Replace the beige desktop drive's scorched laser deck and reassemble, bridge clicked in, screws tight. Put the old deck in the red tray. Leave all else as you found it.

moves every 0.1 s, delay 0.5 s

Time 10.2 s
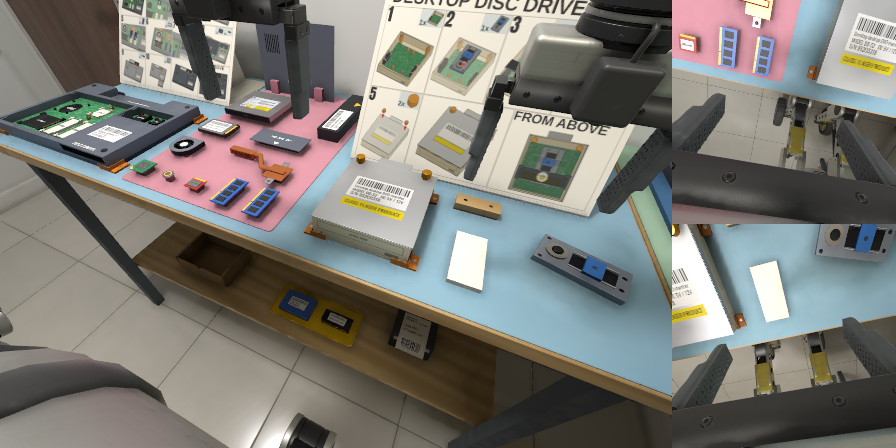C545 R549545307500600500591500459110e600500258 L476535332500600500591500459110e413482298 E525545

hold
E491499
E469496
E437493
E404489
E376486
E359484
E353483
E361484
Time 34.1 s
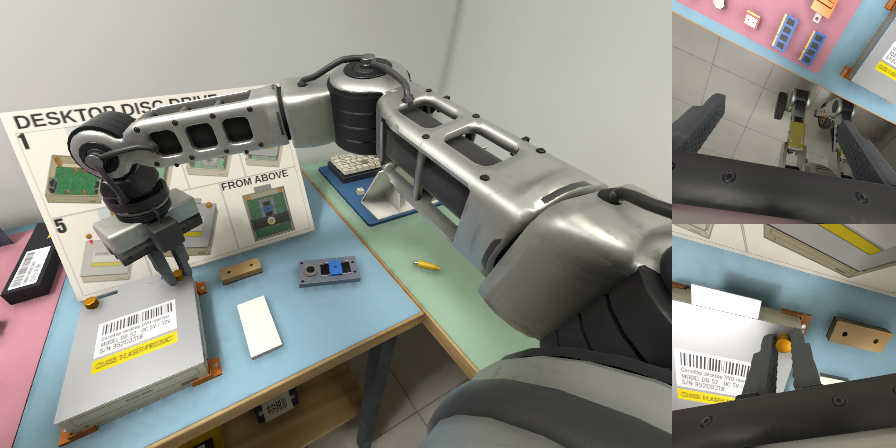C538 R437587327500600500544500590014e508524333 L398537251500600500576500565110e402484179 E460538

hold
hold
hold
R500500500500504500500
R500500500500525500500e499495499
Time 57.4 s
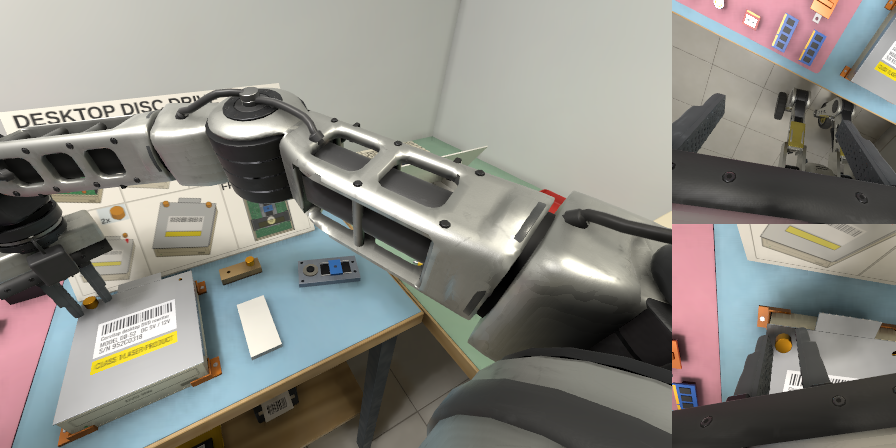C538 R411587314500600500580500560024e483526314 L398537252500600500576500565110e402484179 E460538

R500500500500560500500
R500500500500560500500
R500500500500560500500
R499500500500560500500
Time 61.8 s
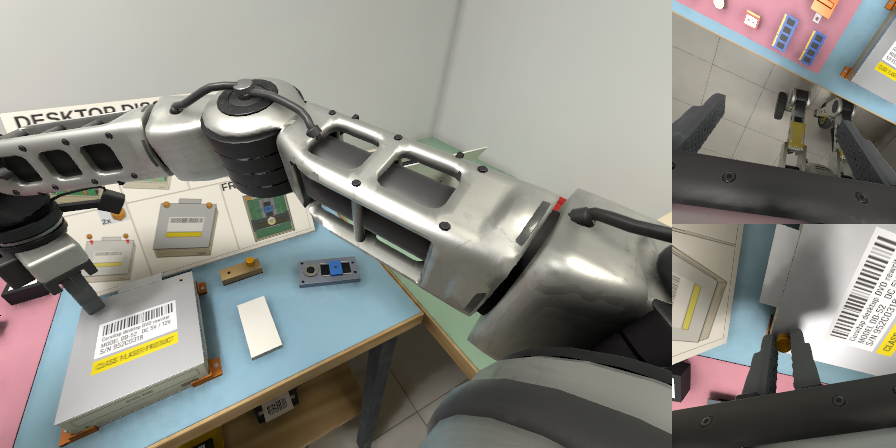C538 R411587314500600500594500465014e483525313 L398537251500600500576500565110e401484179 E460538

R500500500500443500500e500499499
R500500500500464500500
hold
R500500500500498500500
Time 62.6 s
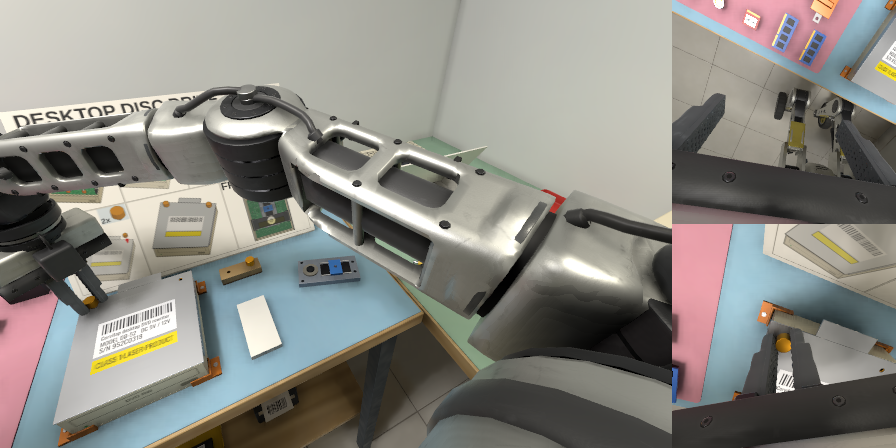C538 R411587314500600500547500588014e483526314 L398537251500600500576500565110e402484179 E460538

hold
hold
R500500500500504500500
R500500500500525500500
R500500500500548500500
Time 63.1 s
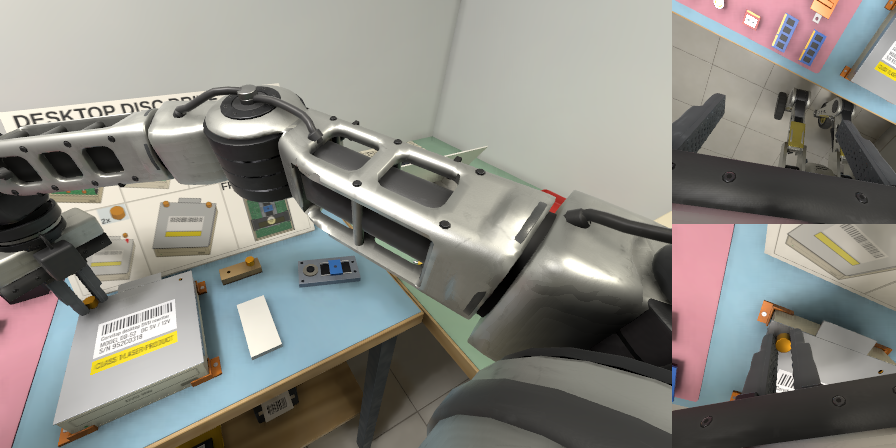C538 R411587314500600500547500588024e483526314 L398537252500600500576500565110e402484179 E460538

R500500500500559500500
R500500500500561500500
R500500500500561500500
R500500500500561500500
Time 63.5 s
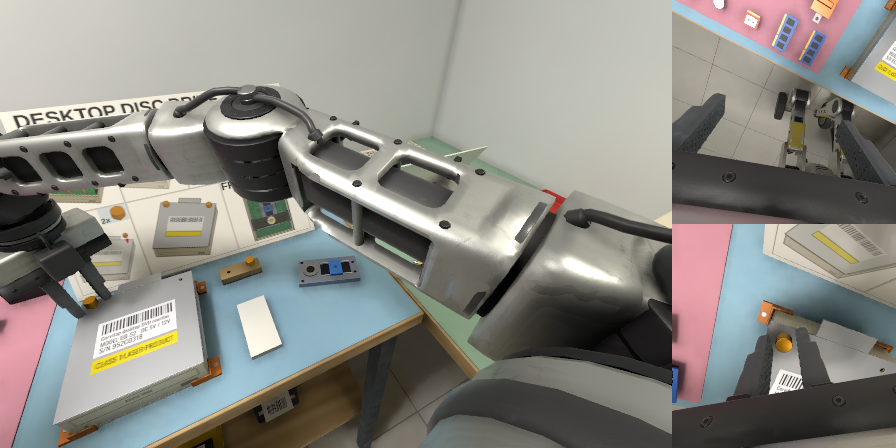C538 R411587314500600500559500580024e483526314 L398537251500600500576500565110e402484179 E460538

R500500500500561500500
R500500500500561500500
R500500500500561500500
R500500500500561500500e500493498
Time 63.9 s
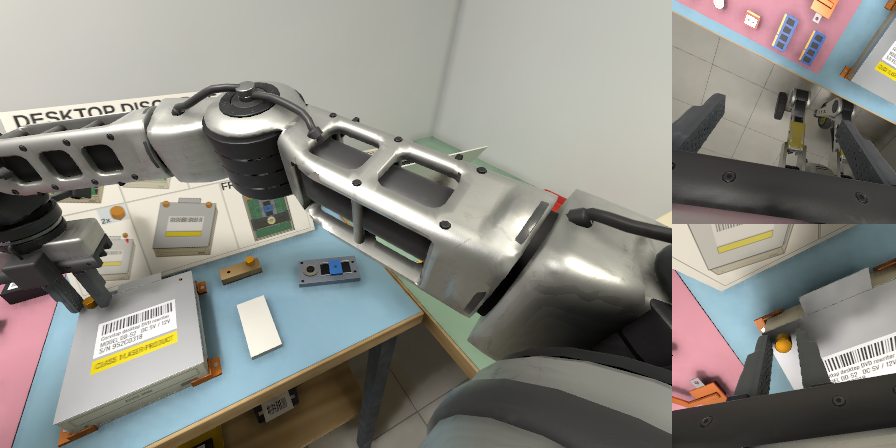C538 R411587314500600500600500505024e483525314 L398537251500600500576500565110e402484179 E460538

R500500500500561500500
R499499500500561500500
R500500500500561500500
R500500500500561500500
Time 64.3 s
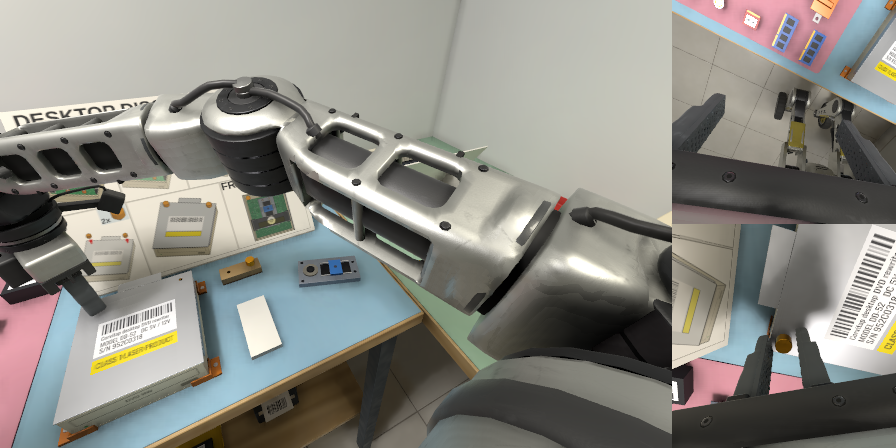C538 R411587314500600500567500425024e483524313 L398537251500600500576500565110e402484179 E460538

R500500500500561500500
R500500500500561500500
R500500500500561500500
R500500500499561500500
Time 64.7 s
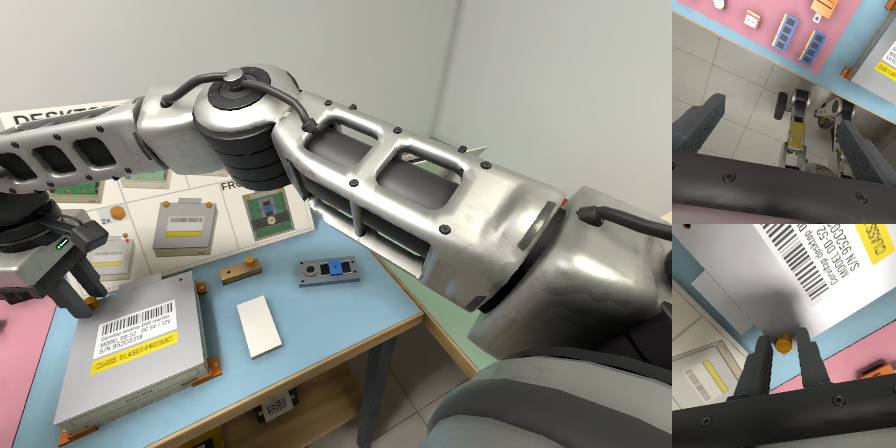C538 R411587314500600500483500401024e483522312 L398537251500600500576500565110e402484179 E460538

R500499500500561500500
R500499500500561500500e497491495
R500500500500561500500
R500500500500561500500
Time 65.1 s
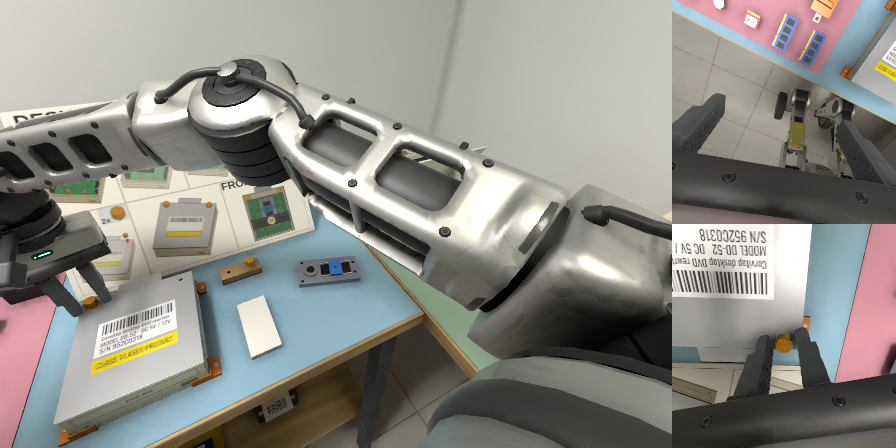C538 R411587314500600500413500451024e482520312 L398537251500600500576500565110e402484179 E460538

R500500500500561500500
R500500500499557500484
R500500500499536500500
R500500500500513500500
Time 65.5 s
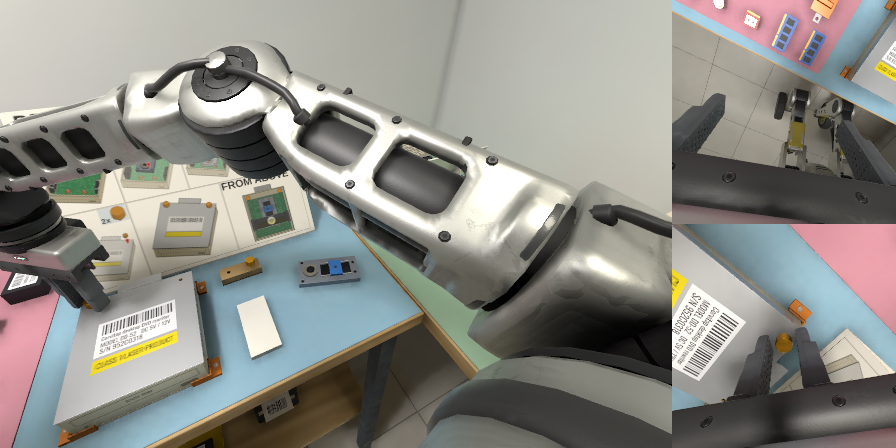C538 R411587314500600500408500538024e482518310 L398537252500600500576500565110e402484179 E460538

hold
R500500500500496500500
R500500500500475500500
R500500500500453500500
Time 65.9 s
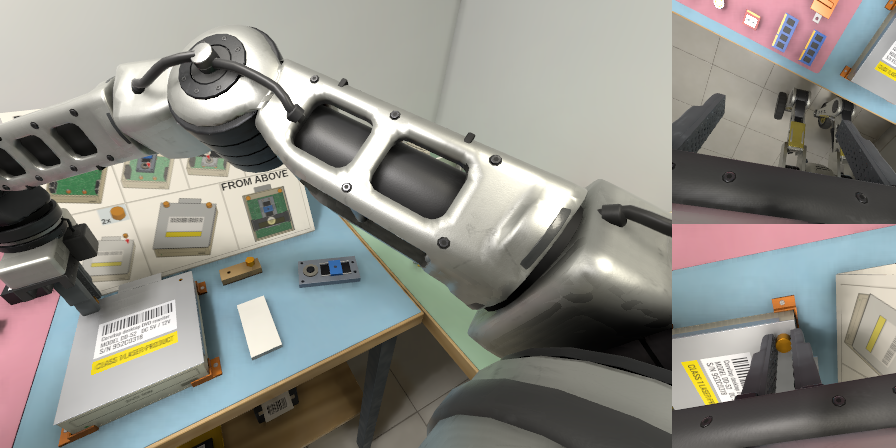C538 R411587314500600500458500591015e481516309 L398537251500600500576500565110e401484179 E460538

R500500500500441500500
R500500500500439500500
R500500500500439500500
R500500500500439500500
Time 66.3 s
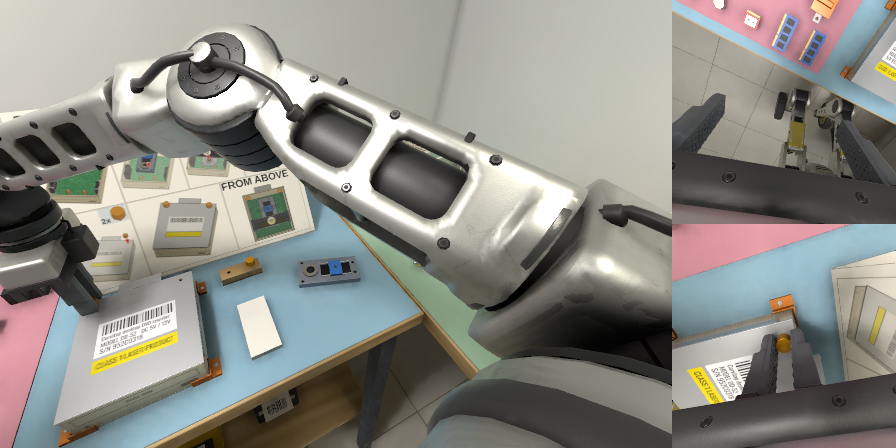C538 R411587314500600500447500585014e482516309 L398537251500600500576500565110e401484179 E460538

R500500500500439500500
R500500500500439500500
R500500500500439501500
R500500500500439501500
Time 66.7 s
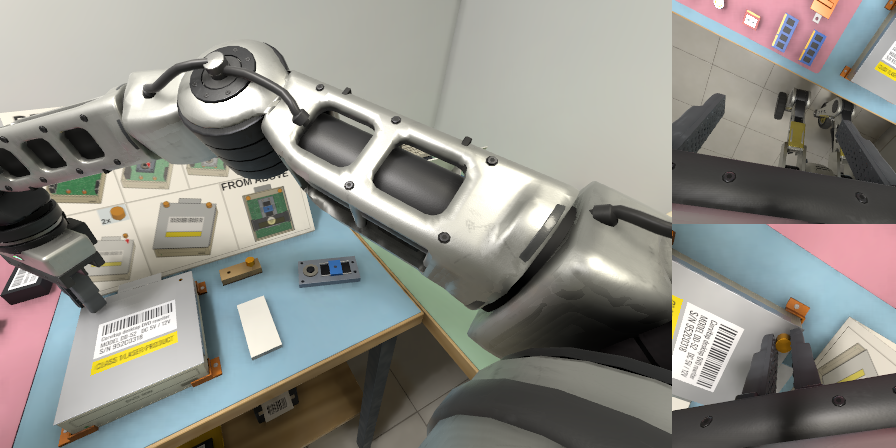C538 R411587314500600500401500514014e482519311 L398537251500600500576500565110e402484179 E460538

R500500500500439500500
R500500500500439500500
R500500500500439500500
R500500500500439501500
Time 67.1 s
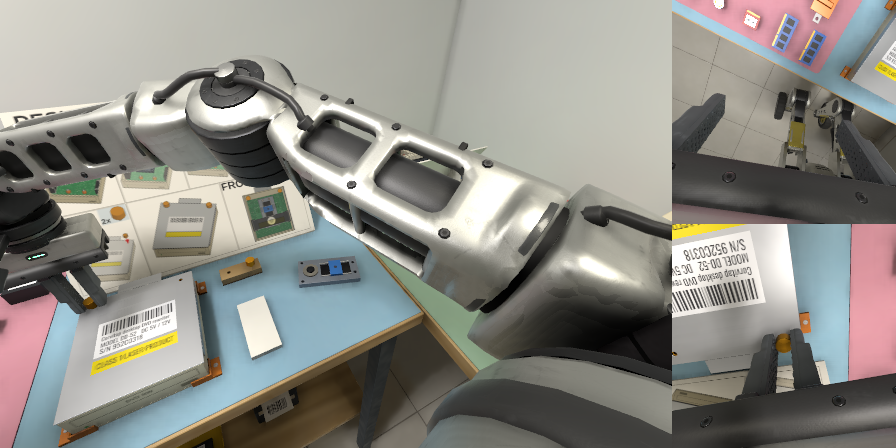C538 R411587314500600500427500431014e482521312 L398537251500600500576500565110e402484179 E460538

R500500500500439501500e502500502
R500500500500439500500
R500500500500439500500
R500500500500439500500
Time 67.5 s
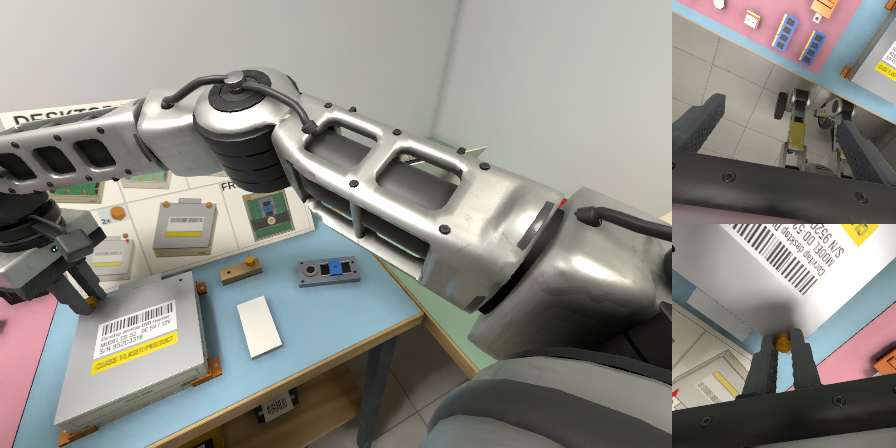C538 R411587314500600500508500400014e483523313 L398537251500600500576500565110e402484179 E460538

R500500500500439500500
R500500500500439500500
R500500500500439500500
R500500500500439500500
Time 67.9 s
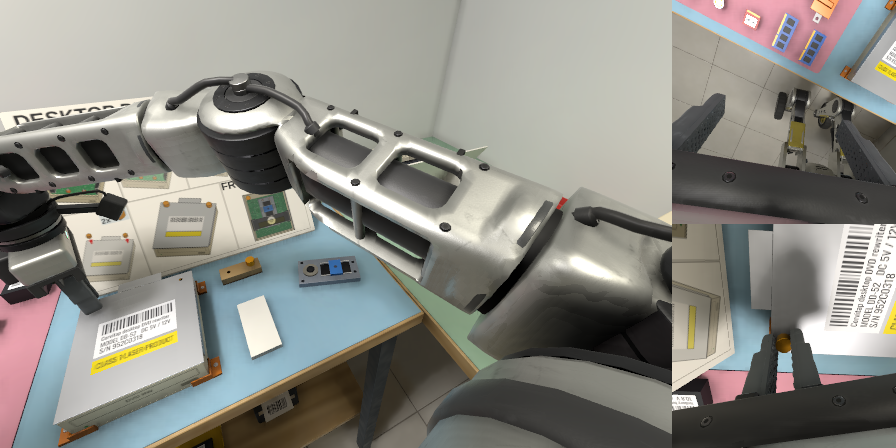C538 R411587314500600500583500444014e483524313 L398537251500600500576500565110e402484179 E460538

R500500500500439501500
R500500500500443501500
R500500500500464500500
R500500500500487500500
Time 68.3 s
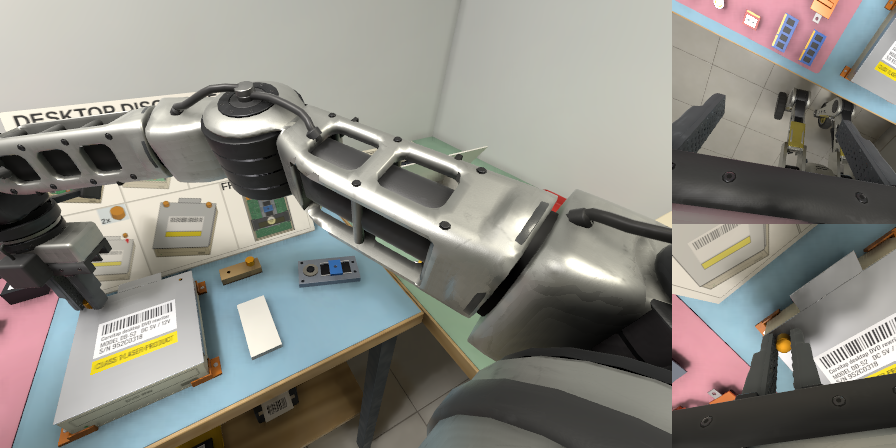C538 R411587314500600500595500530014e483526313 L398537252500600500576500565110e402484179 E460538

R500500500500498500500
hold
R500500500500500500510
hold
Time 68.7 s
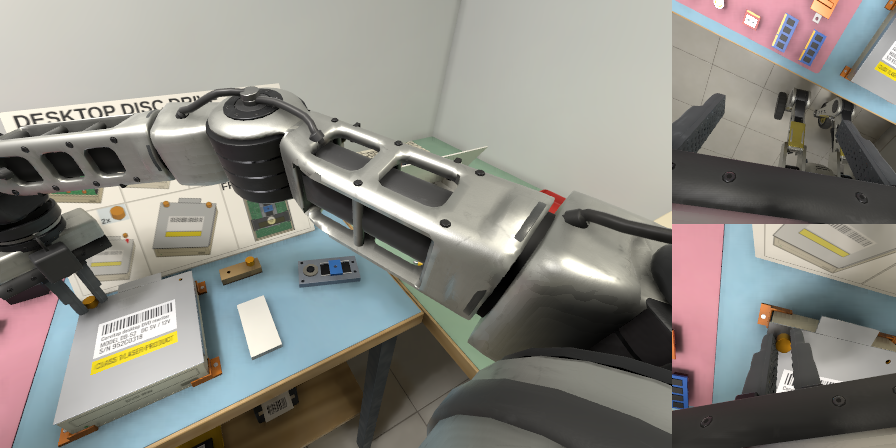C538 R411587314500600500549500587014e483527314 L398537251500600500576500565110e402484179 E460538

hold
hold
R500500500500504500500
R500500500500525500500
R500500500500547500500
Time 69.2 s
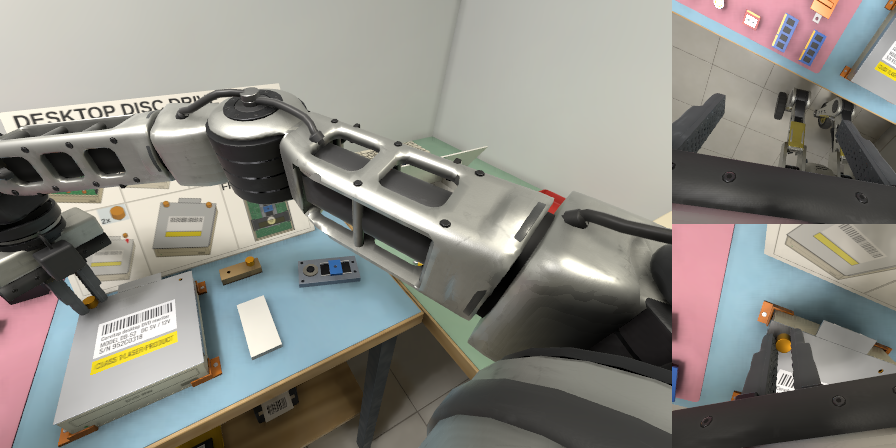C538 R411587314500600500548500588024e483527314 L398537251500600500576500565110e402484179 E460538

R500500500500558500500e500494499
R500500500500561500500
R500500500500561500500
R500500500500561500500
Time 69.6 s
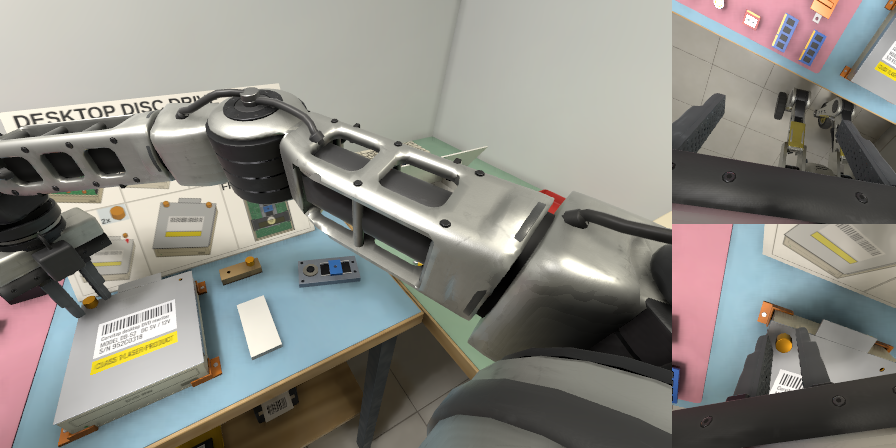C538 R411587314500600500560500580024e483527314 L398537251500600500576500565110e402484179 E460538

R500500500500561500500
R500500500500561500500
R500500500500561500500
R500500500500561500500
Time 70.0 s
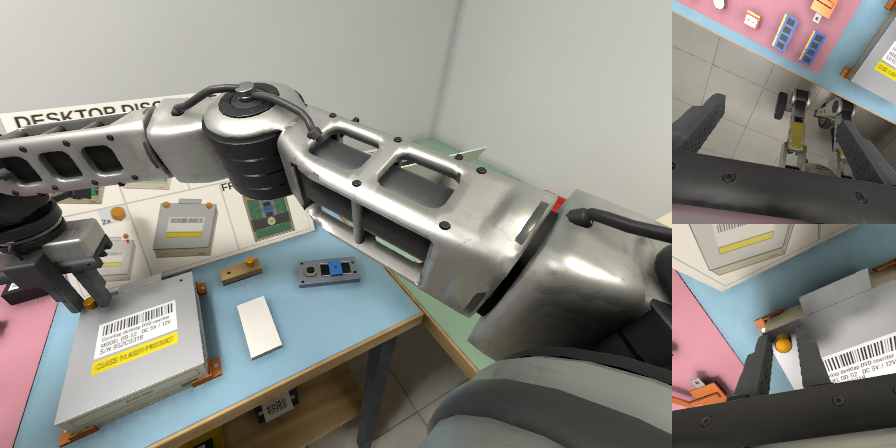C538 R411587314500600500600500506024e483525314 L398537251500600500576500565110e401484179 E460538

R500500500500561500500
R500499500500561500500e500494498
R500499500500561500500
R500500500500561500500
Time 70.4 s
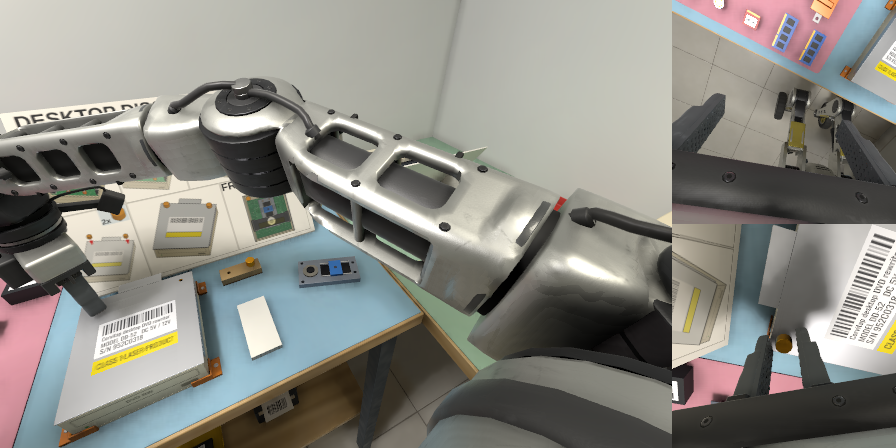C538 R411587314500600500567500425024e483524313 L398537251500600500576500565110e401484179 E460538

R500500500500561500500
R500500500500560500500
R500500500500560500500
R500500500500561500500e499492496
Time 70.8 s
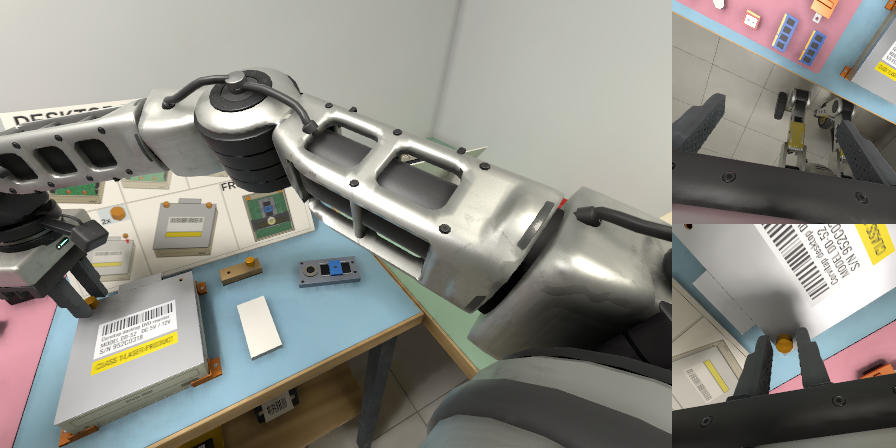C538 R411587314500600500483500401024e483522312 L398537251500600500576500565110e401484179 E460538

R500500500500561500500
R500500500500561500500
R500500499499561500500
R500500500500561500500
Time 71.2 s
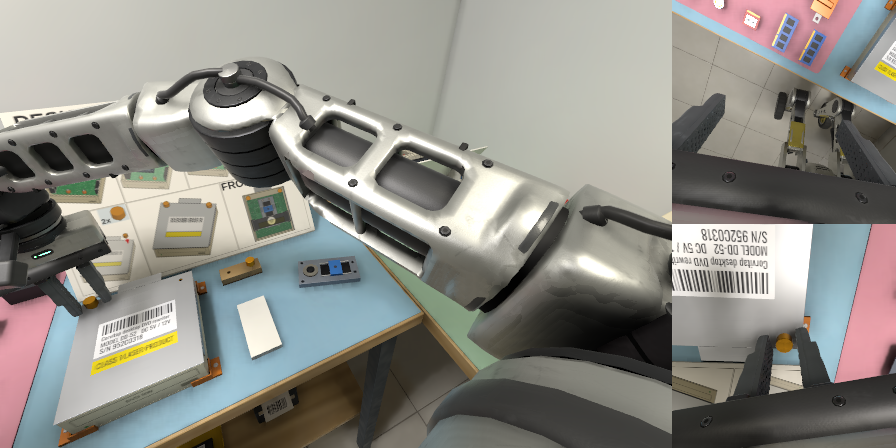C538 R411587314500600500413500451024e482521312 L398537252500600500576500565110e402484179 E460538

R500500500500561500500
R500500500500557499484
R500500500500536499500
R500500500500513500500
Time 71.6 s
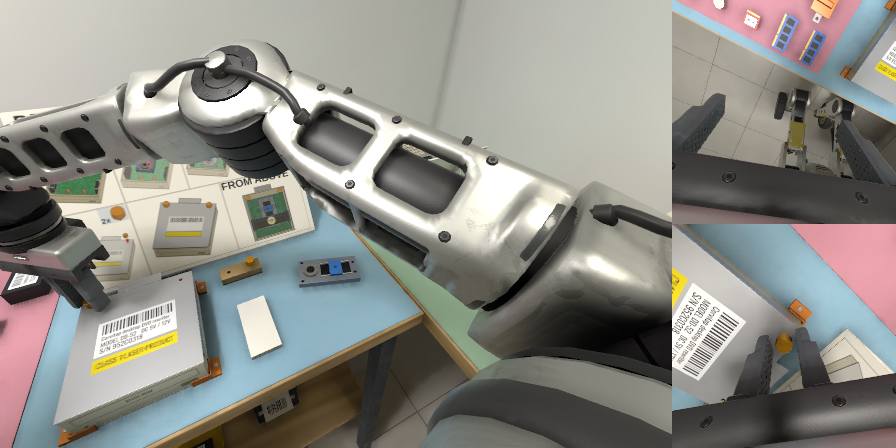C538 R411587314500600500407500537024e482518310 L398537251500600500576500565110e402484179 E460538

hold
R500500500500496500500
R500500500500475500500
R500500500500452500500
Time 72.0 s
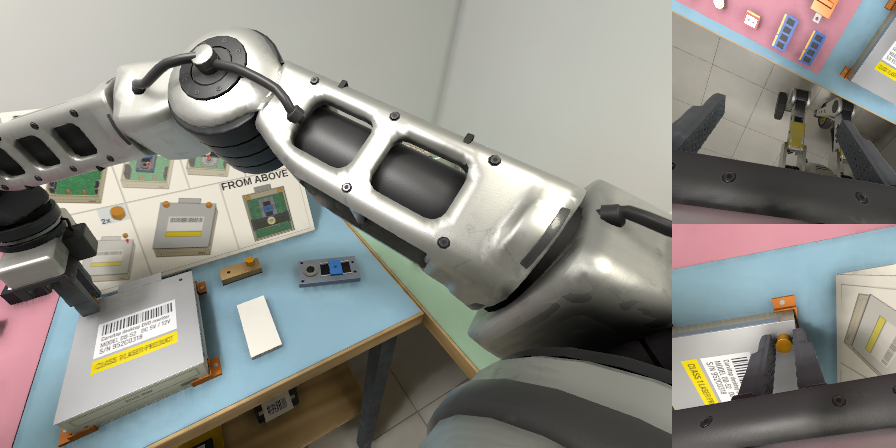C538 R411587314500600500458500591015e481516309 L398537252500600500576500565110e402484179 E460538

R500500500500441500500
R500500500500440500500
R500500500500439500500
R500500500500439500500
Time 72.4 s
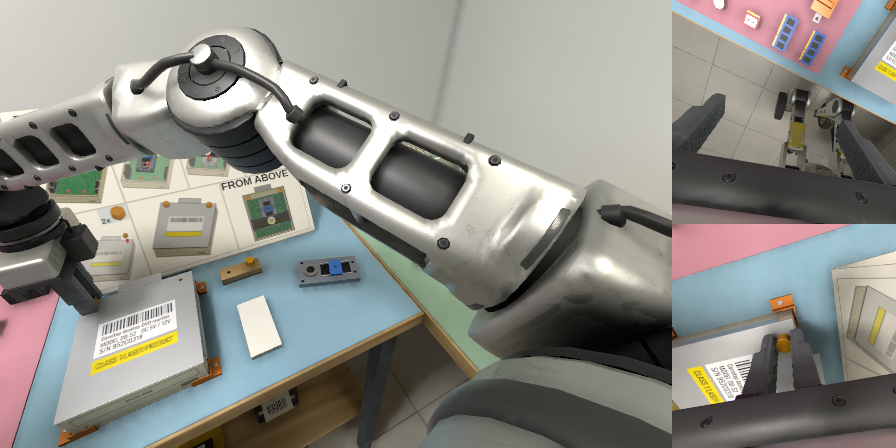C538 R411587314500600500447500585014e481517309 L398537251500600500576500565110e402484179 E460538

R500500500500439500500
R500500500500439500500
R500500500500439500500
R500500500500439500500
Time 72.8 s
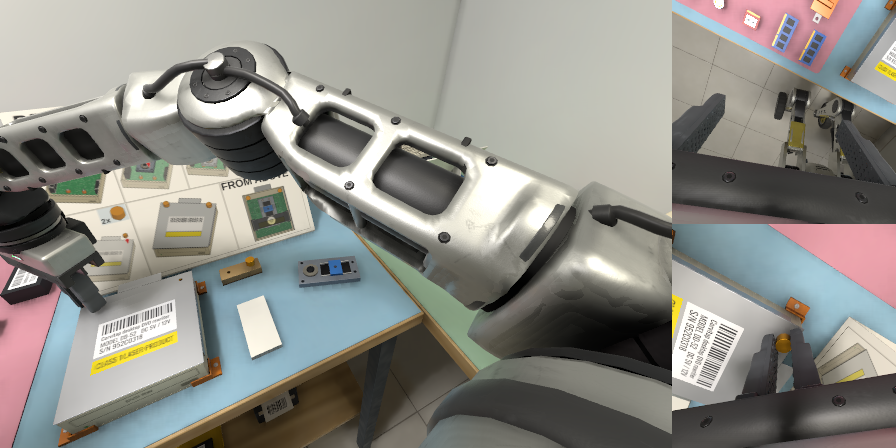C538 R411587314500600500401500513014e482519311 L398537251500600500576500565110e402484179 E460538

R500500500500439500500
R500500500500439500500
R500500500500439500500e502501501
R500500500500439500500
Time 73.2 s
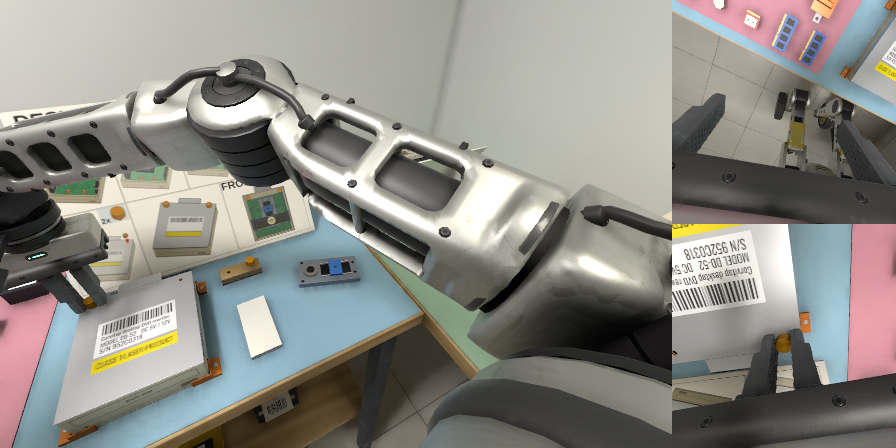C538 R411587314500600500428500431014e482521312 L398537251500600500576500565110e402484179 E460538

R500500500500439500500
R500500500500439500500
R500500500500439500500
R500500500500439500500
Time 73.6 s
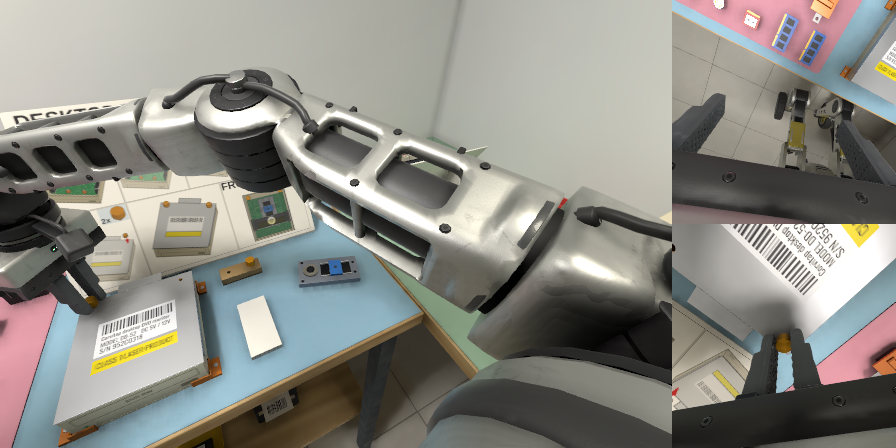C538 R411587314500600500509500400014e483523313 L398537251500600500576500565110e402484179 E460538

R500500500500439500500
R500500500500439500500
R500500500500439500500
R500500500500439500500
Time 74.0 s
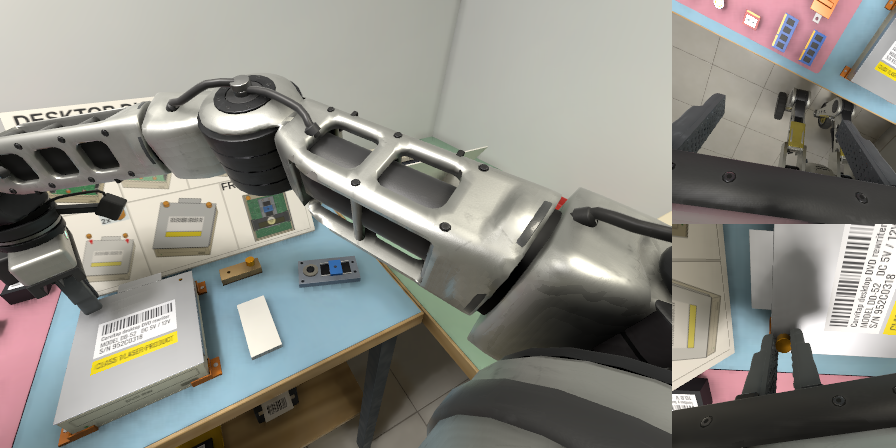C538 R411587314500600500583500445014e483524313 L398537251500600500576500565110e402484179 E460538

R500500500500439500500
R500500500500443500500
R500500500500464500500
R500500500500486500500
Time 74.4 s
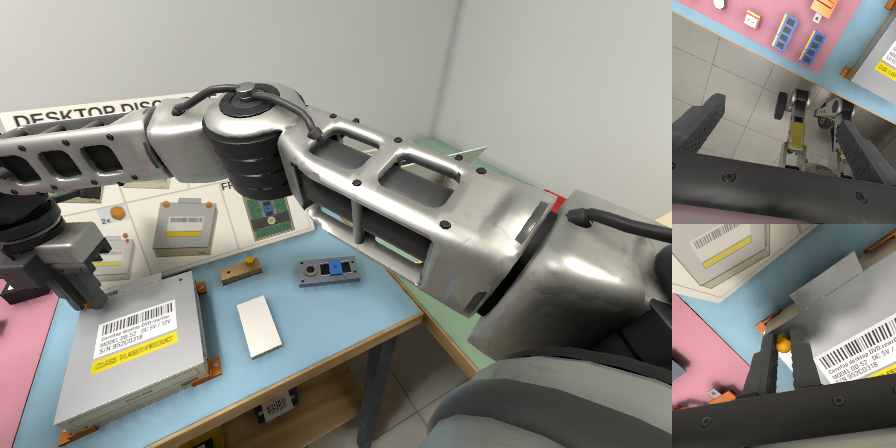C538 R411587314500600500595500531014e483526314 L398537251500600500576500565110e402484179 E460538

hold
hold
R500500500500501500510
hold
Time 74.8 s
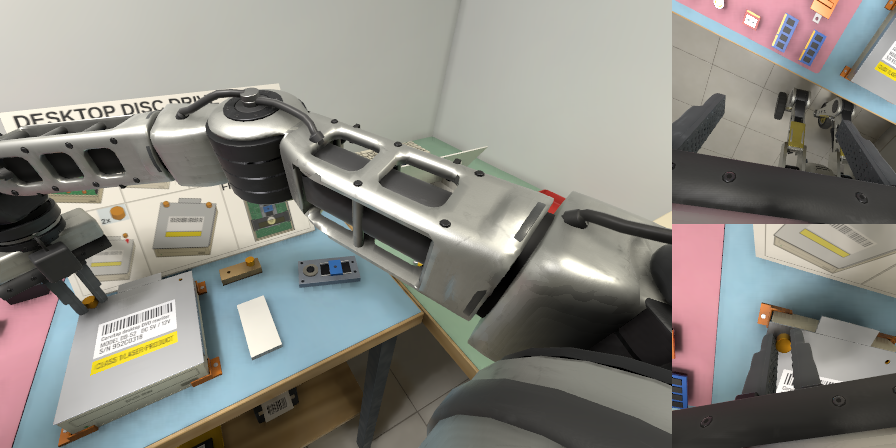C538 R411587314500600500549500587014e483527314 L398537251500600500576500565110e402484179 E460538

hold
hold
R500500500500504500500
R500500500500524500500e500495499
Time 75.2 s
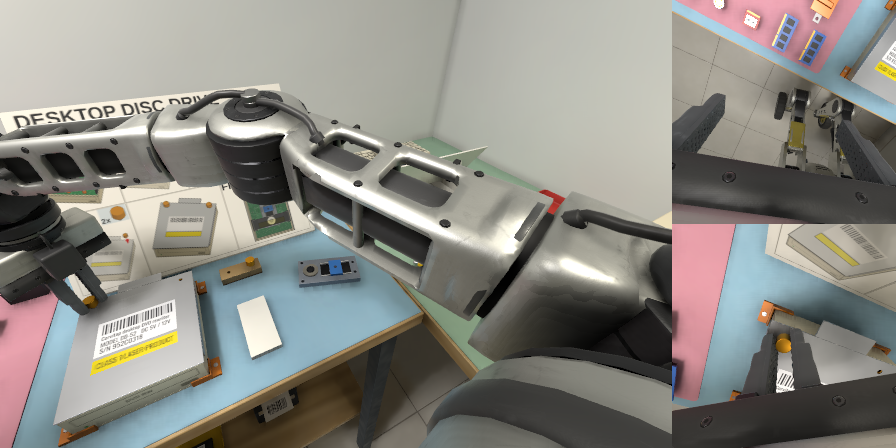C538 R411587314500600500547500588023e483527314 L398537251500600500576500565110e402484179 E460538

R500500500500547500500
R500500500500559500500
R500500500500561500500
R500499500500561500500
R500499500500561500500
